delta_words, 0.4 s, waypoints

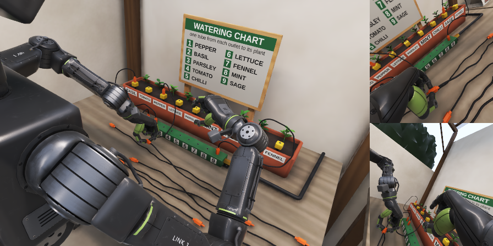R 69 411 674, -50 64 59, -21 -75 63, 23, tips 15 20 124, 15 73 125, 6 44 74, -10 40 66, -21 39 59. L -94 599 744, 7 98 -19, -79 -6 -62, 1, tips 18 -34 106, 19 -57 108, 6 -44 64, -10 -41 58, -21 -41 52. Base. Camera 664, 4 56 83, 100 -8 0

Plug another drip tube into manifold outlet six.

R left 4 away 3 open 1t500500500i500500501m500500500r500500499l501500500 L right 17 up 59 near 9 tipnear 12 cw 12 tipright 6 close 1t500494497i501508496m500500499r499499499l500500499 B500500500
